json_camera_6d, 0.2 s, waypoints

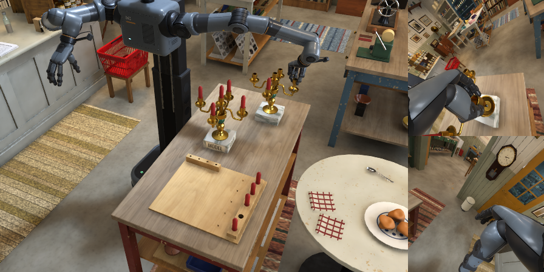R -575 -252 1546, 0 77 63, -49 55 -68, 96, tips 17 -13 122, 29 106 123, 6 107 125, -18 107 121. L 460 -279 1837, -4 80 59, 27 58 -77, 19, tips 17 -28 123, 25 -62 125, 6 -63 125, -14 -42 57. Base. Camera 1205, 0 -78 -63
{"right": {"position": [-0.575, -0.252, 1.546], "rotation": [0.872, 0.310, -0.380, -0.490, 0.551, -0.675], "gripper": 0.096, "thumb": [0.017, -0.013, 0.122], "index": [0.029, 0.106, 0.123], "middle": [0.006, 0.107, 0.125], "ring": [-0.018, 0.107, 0.121]}, "left": {"position": [0.460, -0.279, 1.837], "rotation": [0.962, -0.130, 0.242, 0.271, 0.581, -0.768], "gripper": 0.019, "thumb": [0.017, -0.028, 0.123], "index": [0.025, -0.062, 0.125], "middle": [0.006, -0.063, 0.125], "ring": [-0.014, -0.042, 0.057]}, "base": [0.000, 0.000, 0.000]}

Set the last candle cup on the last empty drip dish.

{"right": {"position": [-0.575, -0.252, 1.546], "rotation": [0.872, 0.310, -0.379, -0.490, 0.550, -0.676], "gripper": 0.096, "thumb": [0.017, -0.013, 0.122], "index": [0.029, 0.106, 0.124], "middle": [0.006, 0.107, 0.125], "ring": [-0.018, 0.107, 0.121]}, "left": {"position": [0.461, -0.276, 1.838], "rotation": [0.961, -0.119, 0.251, 0.272, 0.591, -0.759], "gripper": 0.004, "thumb": [0.019, -0.045, 0.118], "index": [0.024, -0.053, 0.122], "middle": [0.006, -0.053, 0.121], "ring": [-0.013, -0.042, 0.057]}, "base": [0.000, 0.000, 0.000]}
